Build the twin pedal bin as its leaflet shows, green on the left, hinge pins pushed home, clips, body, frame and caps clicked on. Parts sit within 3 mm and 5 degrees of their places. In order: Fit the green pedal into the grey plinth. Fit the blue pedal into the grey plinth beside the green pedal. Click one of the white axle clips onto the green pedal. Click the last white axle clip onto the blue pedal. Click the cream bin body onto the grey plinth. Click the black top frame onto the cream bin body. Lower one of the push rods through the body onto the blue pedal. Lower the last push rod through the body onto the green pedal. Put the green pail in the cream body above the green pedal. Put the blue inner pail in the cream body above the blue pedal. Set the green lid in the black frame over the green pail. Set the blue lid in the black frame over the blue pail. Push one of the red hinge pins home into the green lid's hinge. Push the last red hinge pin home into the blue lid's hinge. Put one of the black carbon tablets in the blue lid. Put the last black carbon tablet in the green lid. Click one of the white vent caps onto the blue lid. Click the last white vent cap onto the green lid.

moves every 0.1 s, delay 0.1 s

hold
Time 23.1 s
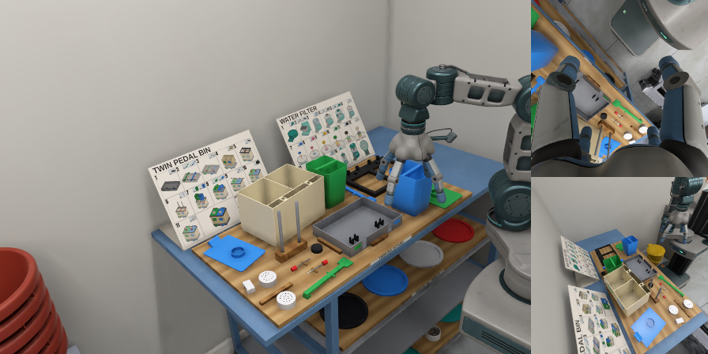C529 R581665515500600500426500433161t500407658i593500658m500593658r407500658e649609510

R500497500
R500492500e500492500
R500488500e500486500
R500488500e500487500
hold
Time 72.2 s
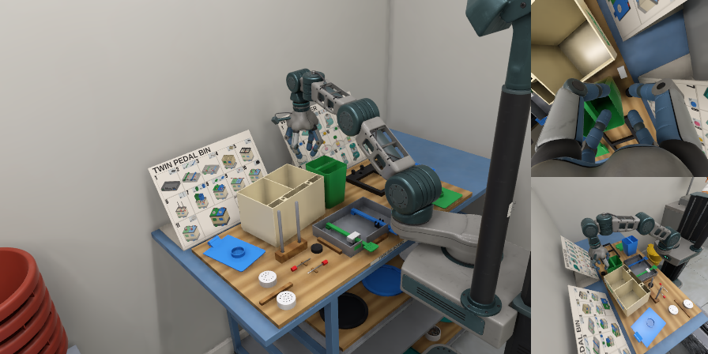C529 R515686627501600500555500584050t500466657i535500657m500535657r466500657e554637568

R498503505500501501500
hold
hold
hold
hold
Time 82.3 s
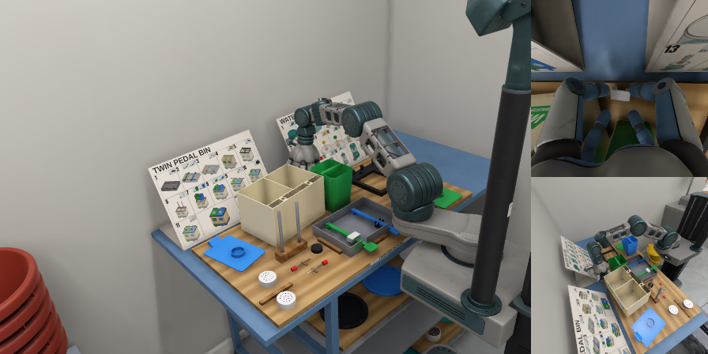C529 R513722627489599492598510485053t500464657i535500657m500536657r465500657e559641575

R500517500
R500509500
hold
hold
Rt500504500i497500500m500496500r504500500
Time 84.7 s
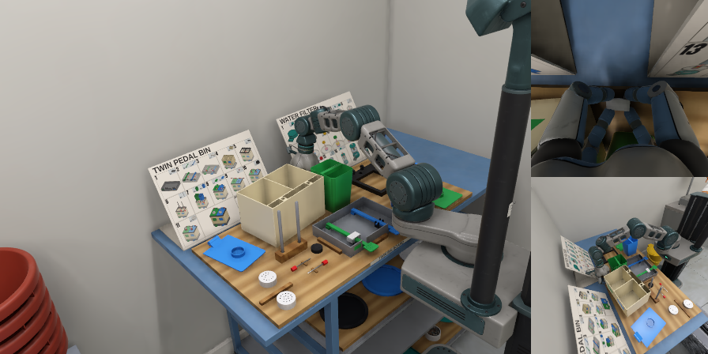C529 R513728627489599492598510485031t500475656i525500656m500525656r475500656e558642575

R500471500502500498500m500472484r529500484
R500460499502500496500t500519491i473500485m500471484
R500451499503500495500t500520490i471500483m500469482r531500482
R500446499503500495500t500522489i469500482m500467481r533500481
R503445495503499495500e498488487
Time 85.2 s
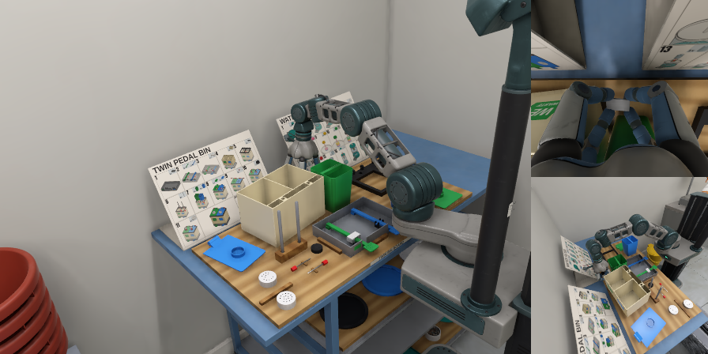C529 R513712627493600496599506485031t500475656i525500656m500525656r475500656e558636571

R510447490503499495500t500521489
R517453480502499496500e502473469
R526462471501499498500e512463463
R535476466499498500500e520464459
R539489462498498501500e524468456
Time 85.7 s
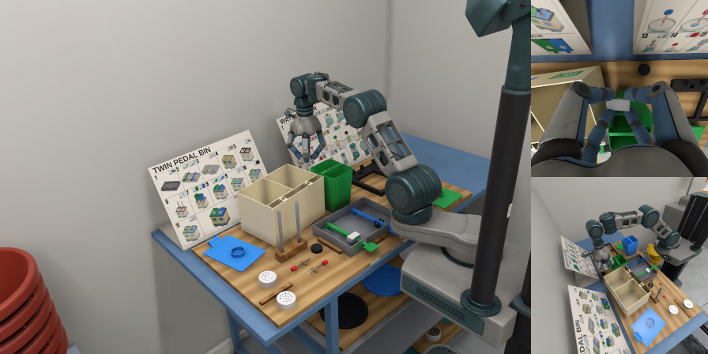C529 R520687620499600500599501487030t500475656i525500656m500525656r475500656e560624559

R539497459498498501500e524472455
R540500458498498501500
R541501458498497501500
R541501458498497502500
R539507459498498502500
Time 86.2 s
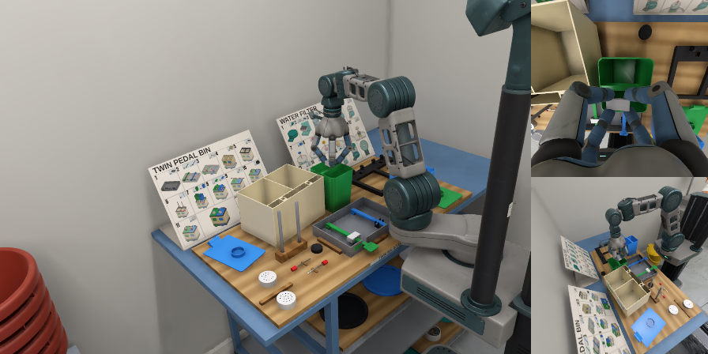C529 R543684597495600498600504492030t500475656i525500656m500525656r475500656e575608531

R537517462497498501500
R533528465497498501500
R530536469498498502500
R529540470498498502500
R528540471498499501500
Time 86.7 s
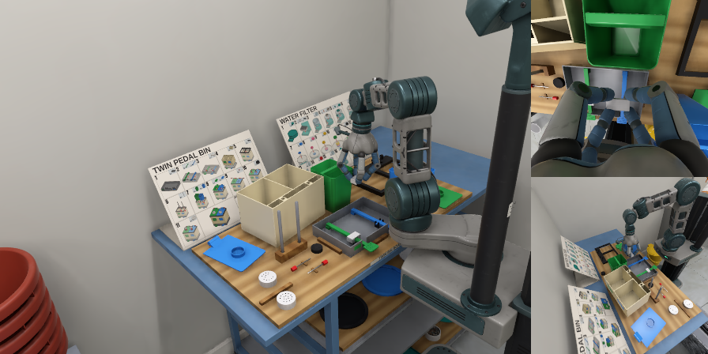C529 R559695581492600495600508495030t500475656i525500656m500525656r475500656e580605518

R527539473498499501500
R524537475499499501500
R519533480499499501500i469499481m500468480r532499480
R512527488499499501500i469499481r532499480e499503508
R506518495i469499481r532499480
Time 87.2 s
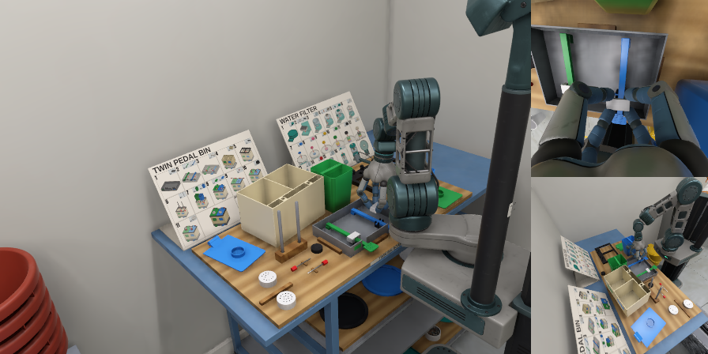C529 R573716567488599492599511497030t500475656i525500656m500525656r475500656e581605518

R502509497i469499481r532499480
Ri469499481r533499480
Ri469499481r533499480
Ri469499481r533499480
Ri469499481r532499480
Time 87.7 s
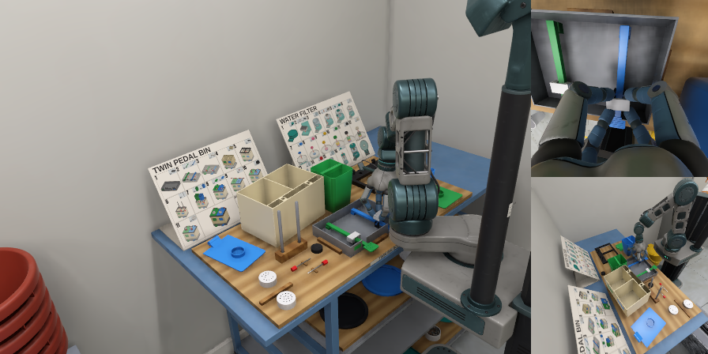C529 R573720566488599492599512497030t500475656i525500655m500525656r475500656e581606519

Ri469499481r533499480
Ri469499481r533499480
Ri469499481m499468480r533499480
Ri469499481m499468480r533498480
Ri469498481m499468480r533498480
R500500500500501500500i469498481m499468480r533498480
R499503501499504498500i469498481m499468480r533498480
R498507501497507497500i469498481m499468480r533498480
R498509501i469498482m499468480r533498480
R500508501499502499500i469498482m499468480r533498480
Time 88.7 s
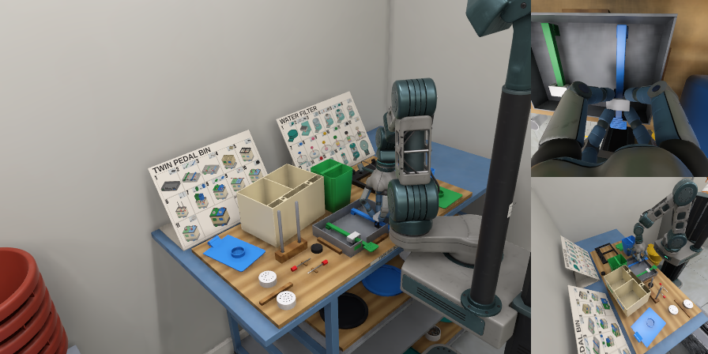C529 R573721566490599490599509492030t500475656i525500655m500525656r475500656e581606521

R501505500i469498482m499468480r533498480
Ri469498482m499468480r533498480
Ri469498482m499468480r533498480
Ri469498482m499468480r533498480
Ri469498482m499468480r533498480
R500501500i469498482m499468480r533498480
R500504500i469498482m499468480r533498480
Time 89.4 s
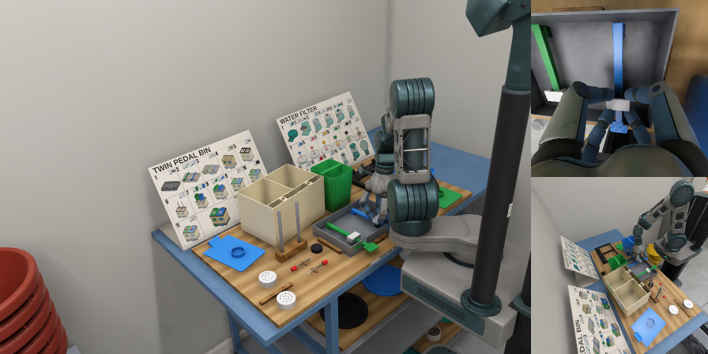C529 R573723566491599490599508490030t500475656i525500655m500525656r475500656e581607523

R500506500i469498482m499468480r533498480
R500507500i469498482m499467480r533498480
R500506500i469498482m499467480r533498480
R500506500i469498482m499468480r533498480
R500508500t500520490i469498482m499468480r533498480
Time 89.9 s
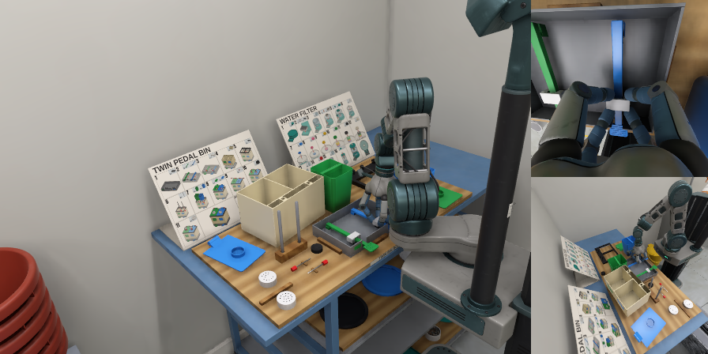C529 R573725566491599490599508490030t500475656i525500655m500525656r475500656e581607525

R500510500i469498482m499468480r533498480
R500511500t500521489
hold
R500508501e499504503
R500503500e499503498
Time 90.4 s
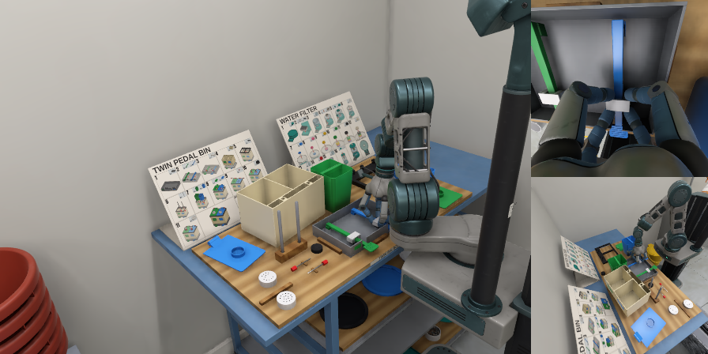C529 R573726566491599490599509490030t500476655i525500655m500524656r475500656e581607526

R500499500e499502496
R500496500
R500494500
hold
R500498501
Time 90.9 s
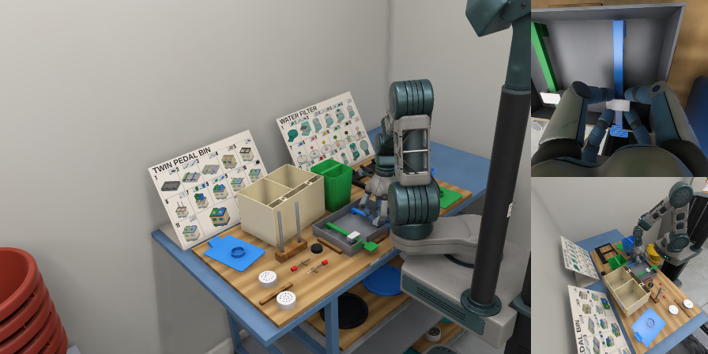C529 R573724566491599490599508490030t500475656i525500655m500525656r475500656e580608523

hold
hold
hold
R500502500
R500503500t500516492i476500487m500475486r525500486
R500503500t500506497i492500496m500491496r509500496
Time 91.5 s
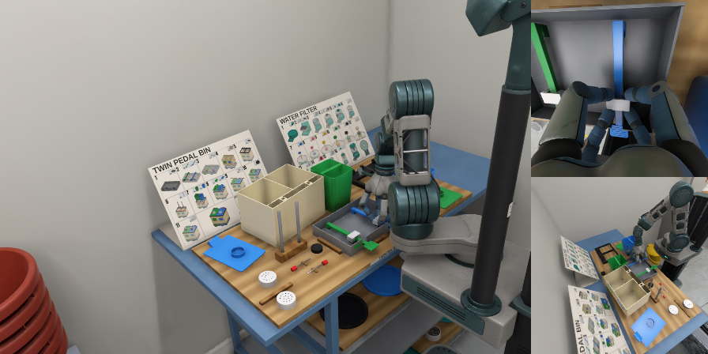C529 R573725566491599490599508490030t500475656i525500655m500525656r475500656e580608524

Rt500499500i501500500m500501500r499500500
Rt500497500i503500500m500503500r497500500
Rt500497500i503500500m500503500r497500500
hold
hold
Rt500499500
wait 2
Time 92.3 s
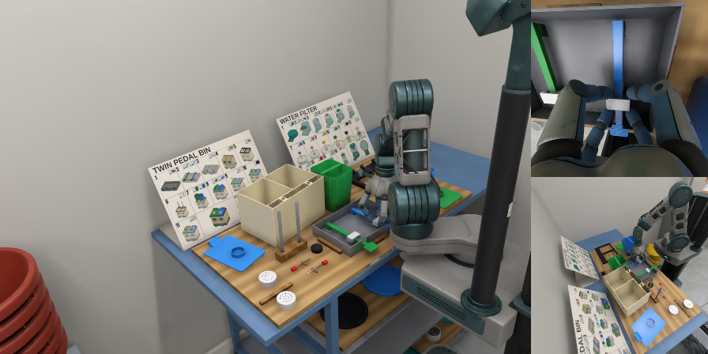C529 R573725566491599490599508490040t500471656i529500656m500529656r471500656e580608524

R499486500
R497471501501498499500t500502502i498500502m500497501r503500501
R487462502502492499500t500508502i492500502m500492501r508500501
R476460504502485500500t500509501r508500501
R466461507503479501500t500508497i487500495m500486495r513500495
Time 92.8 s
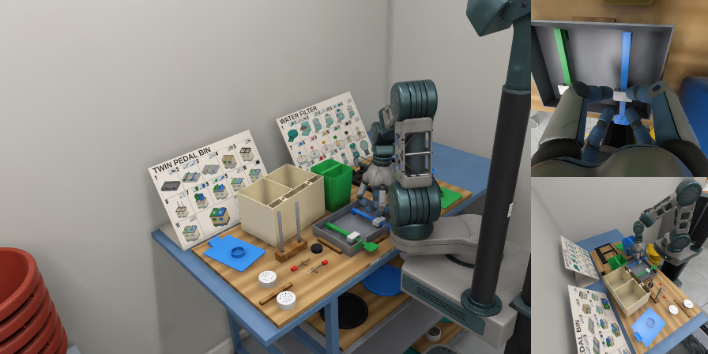C529 R570714567492599491600508497032t500475658i526500658m500525657r475500657e580606516

R461463509503476501500t500503500i497500500m500497500r503500500
R457464509503475500500t500507497i489500495m500490495r510500495
R456465509503474500500t500499501i502500502m500504502r497500502
R455468509502473501500t500506497i491500496m500491496r509500496
R453471509502471501500t500496502i505500503m500505503r495500503
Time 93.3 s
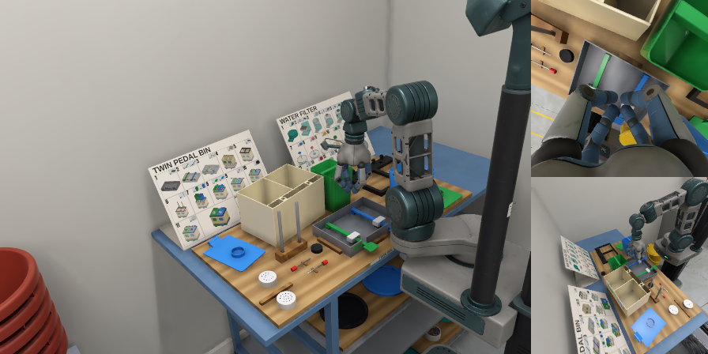C529 R547693571495600494589507544016t500482656i516500655m500516655r483500655e576606512

R451475510503470500500
R449479510503469500500m500507503
R447487511502468501500
R446495512502467501500
R445500512502467500500
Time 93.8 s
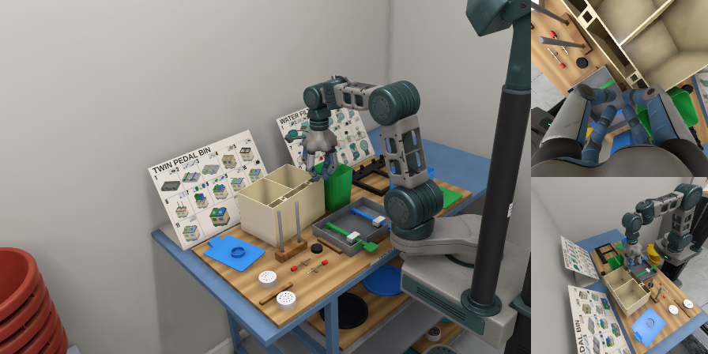C529 R523684576497600497557504582023t500479657i520500657m500520657r480500657e569608520

R445502511503467500500
R448503511502469500500
R454504510502472500500e469522519
R467509507502479500500
R479513504501487500500
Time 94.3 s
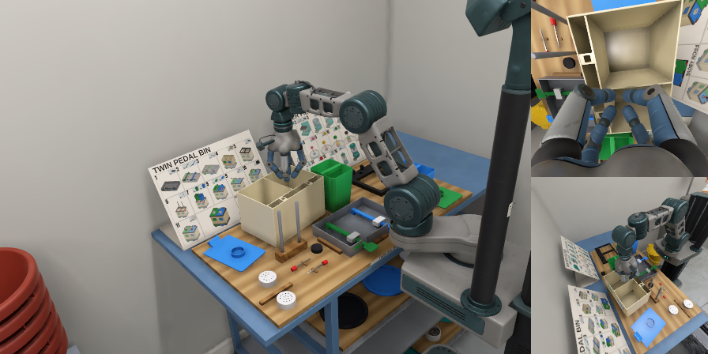C529 R496685581500600499504501600023t500479657i520500658m500521657r480500657e550619534

R491509502501494501500
R497504502
hold
hold
hold
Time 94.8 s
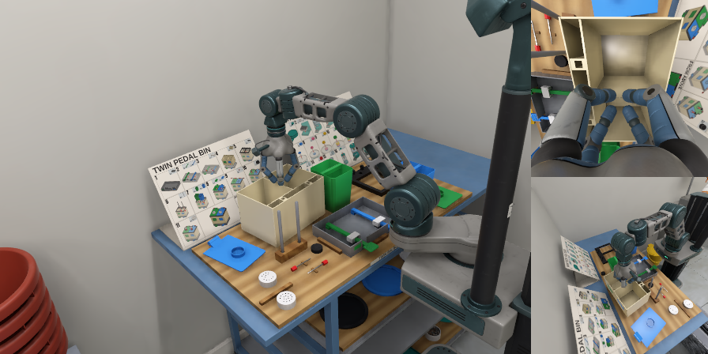C529 R494688582500600500499500600023t500479657i520500658m500521657r480500657e549620534

hold
hold
R500511500500500499500
R501521500
R500523500
R500517500
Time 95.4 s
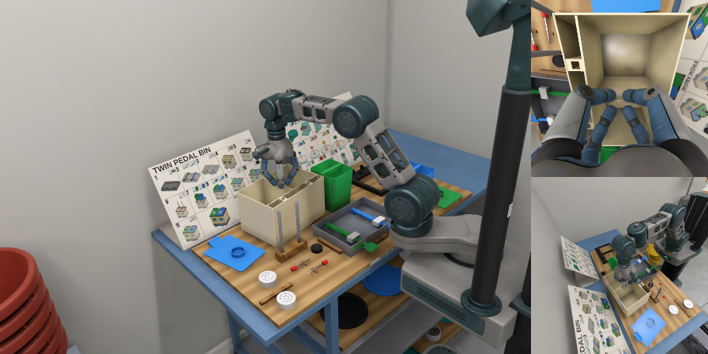C529 R494692582500600500499500600023t500479657i520500658m500521657r480500657e548621534

R500509499
hold
R500500500
Rt500505500i495500500m500496500r504500500
hold
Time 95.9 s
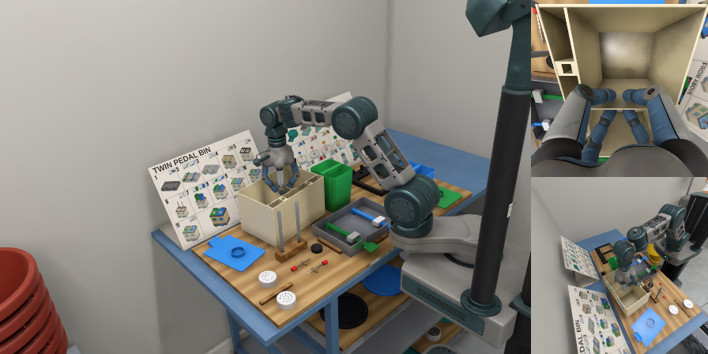C529 R494697581500600500499500600023t500479657i520500658m500521657r480500657e547621534

Rt500505500i495500500m500496500r505500500
Rt500505500i495500500m500496500r505500500
Rt500505500i494500500m500496500r505500500
Rt500500499i499500499m500496500r505500500
Rt500499499i500500499m500495500r505500500
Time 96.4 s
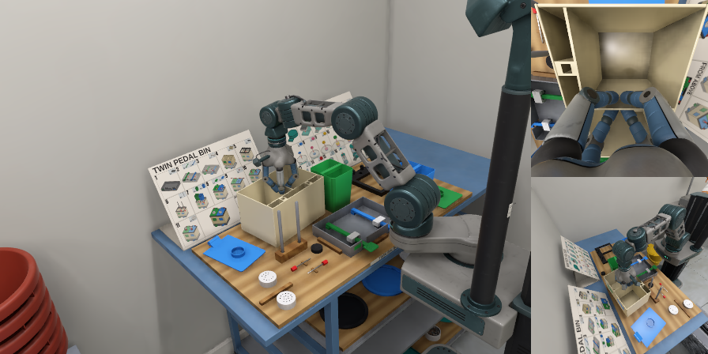C529 R494697581500600500499500600010t500486658i514500658m500515657r486500658e547621534

Rm500495500r499500500
Rm500495500r499500499
Rt500510495i483500491m500485491r517500490
Rt500521488i468500479m500471479r533500478
Rt500528481i458500466m500461465r542500466
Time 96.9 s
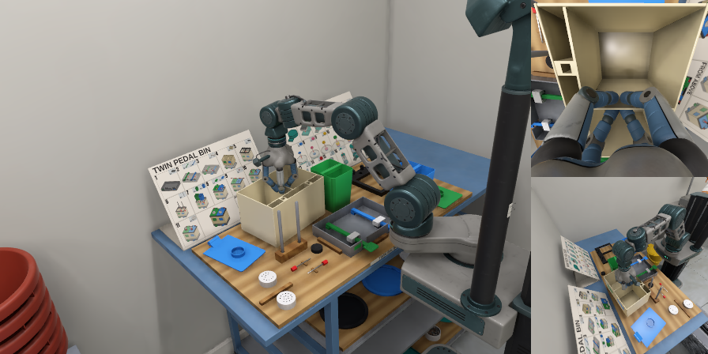C529 R494697582500600500499500600005t500487656i513500657m500510657r490500656e547621535

Ri460500467
Ri461500468m500462467r539500467
Rt500524483
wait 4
R501497500
hold
hold
R500498500
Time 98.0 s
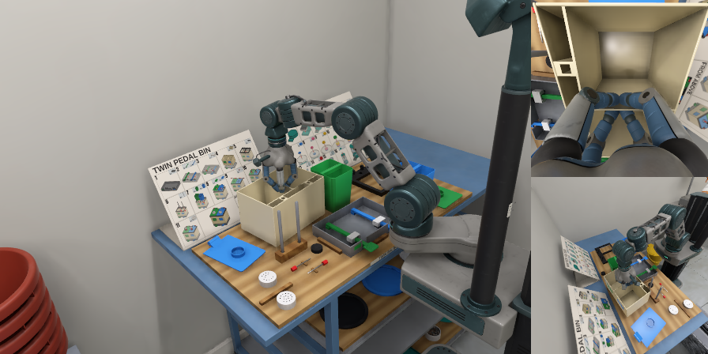C529 R494697582500600500499500600003t500488655i512500656m500510656r490500656e547621534

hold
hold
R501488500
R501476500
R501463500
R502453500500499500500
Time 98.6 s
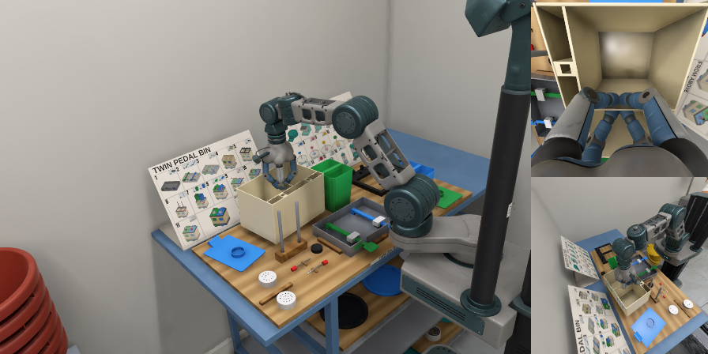C529 R494691582500600500499500600003t500488655i512500656m500510656r490500656e548620534

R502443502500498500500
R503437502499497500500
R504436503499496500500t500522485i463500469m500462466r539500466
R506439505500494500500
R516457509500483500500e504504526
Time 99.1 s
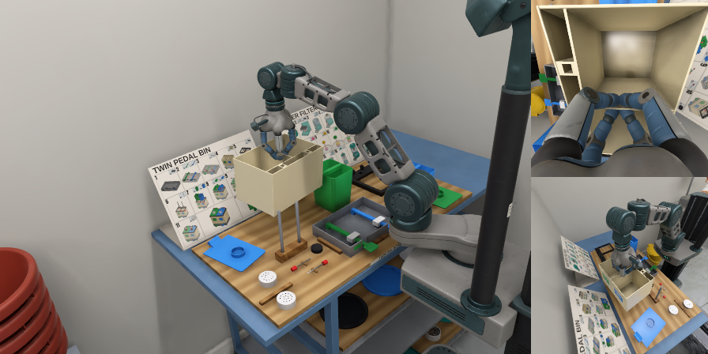C529 R495664583500600500495500600002t500489654i511500656m500510657r490500656e549620540

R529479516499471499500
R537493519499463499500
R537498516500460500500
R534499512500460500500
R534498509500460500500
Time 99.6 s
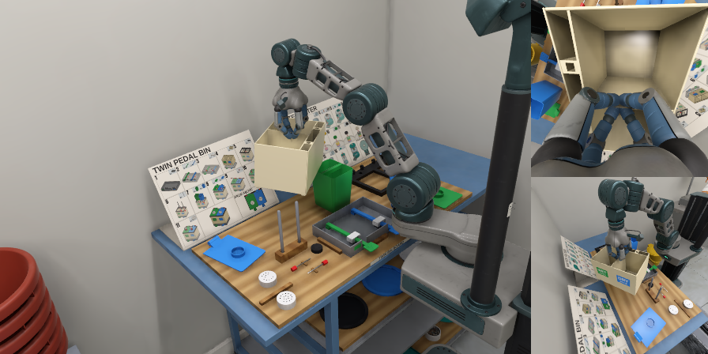C529 R510653590500600500441499581002t500489654i511500656m500510657r490500656e561614546

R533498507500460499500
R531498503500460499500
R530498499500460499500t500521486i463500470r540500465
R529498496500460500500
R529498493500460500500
